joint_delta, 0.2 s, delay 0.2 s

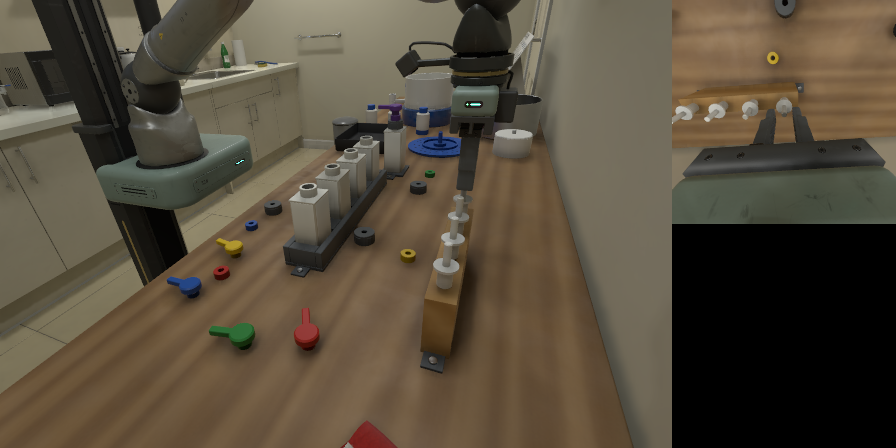R joints 5 55 -12 53 10 73 -15, 714 -124 141, 0 0 -100, 0 100 0, 24. Torso joints 493. Base. Camera 727 -604 330, -36 80 -49, 93 37 -7

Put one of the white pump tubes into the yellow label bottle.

R499509502515501476499489 B500500500
